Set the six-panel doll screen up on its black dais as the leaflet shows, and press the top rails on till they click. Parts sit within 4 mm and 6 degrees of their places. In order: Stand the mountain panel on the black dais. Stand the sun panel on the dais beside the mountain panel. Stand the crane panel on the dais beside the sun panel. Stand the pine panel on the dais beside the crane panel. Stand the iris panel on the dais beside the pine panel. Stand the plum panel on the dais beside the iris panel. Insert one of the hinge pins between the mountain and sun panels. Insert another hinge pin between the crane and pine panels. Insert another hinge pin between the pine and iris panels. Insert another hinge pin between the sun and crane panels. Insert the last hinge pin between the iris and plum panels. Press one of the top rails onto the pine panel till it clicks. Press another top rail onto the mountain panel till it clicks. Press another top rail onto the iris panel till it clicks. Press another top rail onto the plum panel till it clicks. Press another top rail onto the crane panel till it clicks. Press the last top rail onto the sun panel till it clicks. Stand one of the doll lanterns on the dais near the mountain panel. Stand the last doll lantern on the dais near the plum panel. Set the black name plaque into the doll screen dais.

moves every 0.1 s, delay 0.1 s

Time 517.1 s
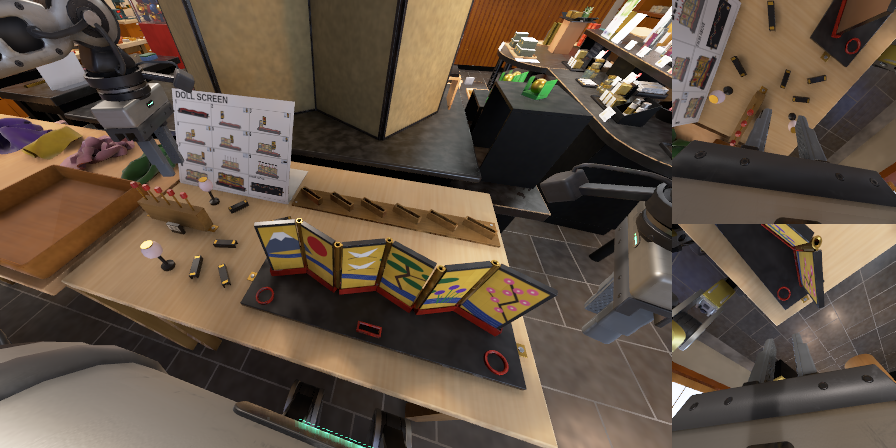C548 R573566272516598487564500577025e621502236 L421565345500600500507500400034e383519284 E516548

hold
R500500500
hold
hold
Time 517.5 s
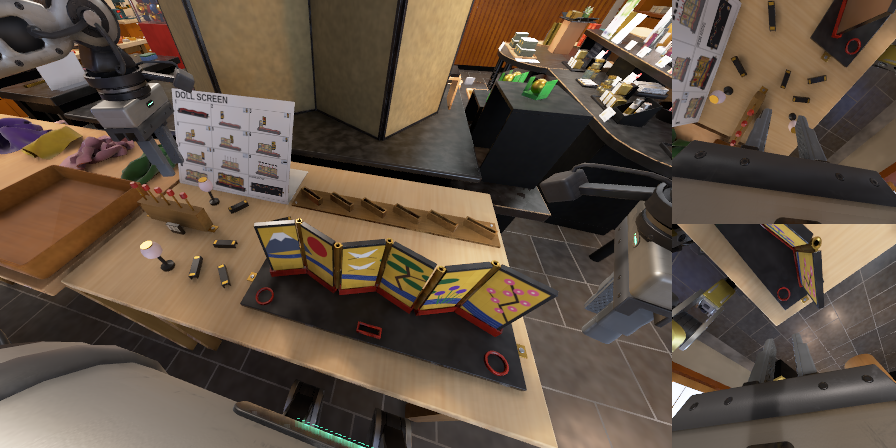C548 R573566272516598487564500577025e621502237 L421565345500600500507500400034e383519284 E516548

hold
hold
R509500502 L493503504
R520500505501500501500 L484507509500501500500
R534500508502500503500 L473513515500502500500
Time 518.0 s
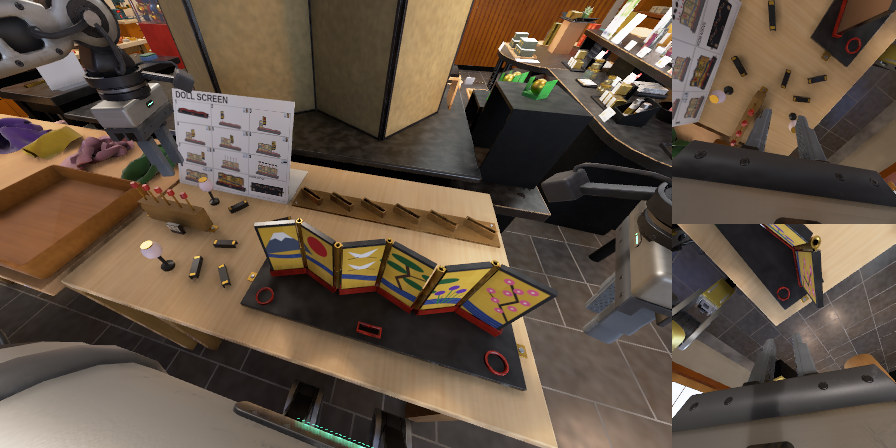C548 R576566273516598487564500577025e623504234 L419565346500600500507500400034e383520284 E516548

R545499511503500504500 L463517521500503500500
R551499513504500504500 L458519524500503500500
R553499513504500504500 L457519525500503500497
R554499513504500505500 L456520525501503500500
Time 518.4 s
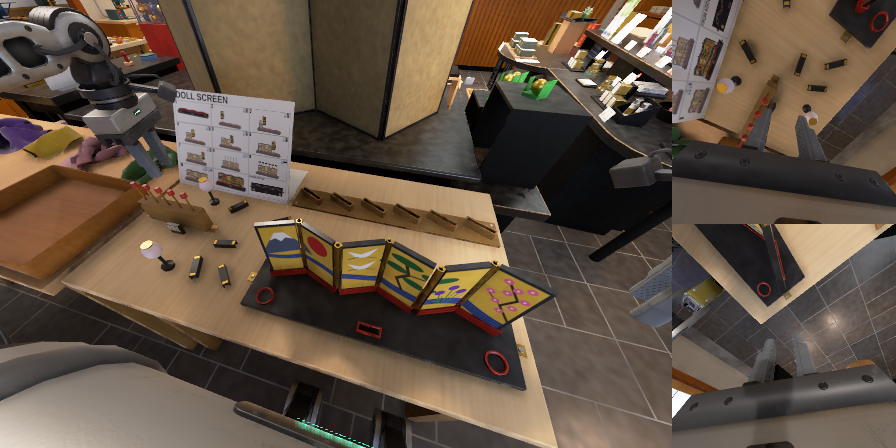C548 R595566278509599492564500576025e628516220 L403573355500600499503499400032e384521286 E516548

R554499513504500505500 L457520525501503500500
R553499513504500504500 L462522522501503501500
R550499512504500503500e500502494 L470524518
R539499510503500502500 L483523511
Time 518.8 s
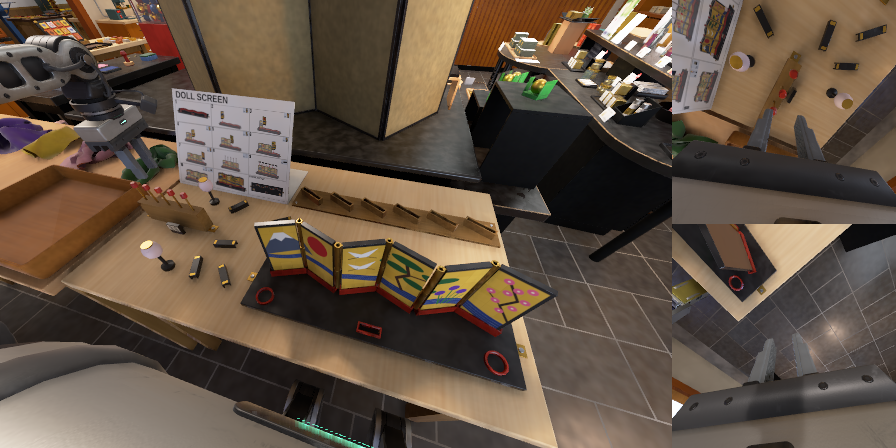C548 R615565283502600496565501576025e629520215 L387581364500600500499500400031e388522292 E516548

R526498507502500501500 L494519504500500500500
R514499504 L499512501
R506499502 L501506500
R502499501 L501502500
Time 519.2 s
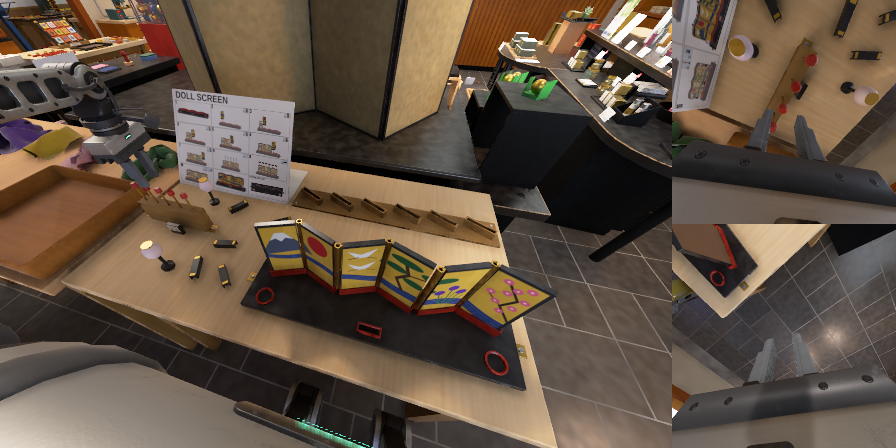C548 R628565286500600499565501576025e629520214 L383589366500600500499500400031e390524295 E516548

hold
hold
hold
L500508500
L499517501
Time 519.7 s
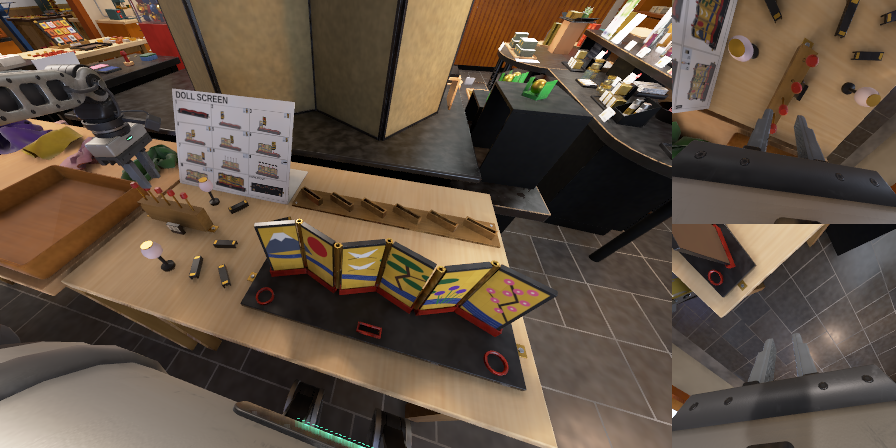C548 R628565286500600500565500576025e629520215 L383590366500600500499500400031e390524295 E516548

L499519501
L499516500
L500509500
hold
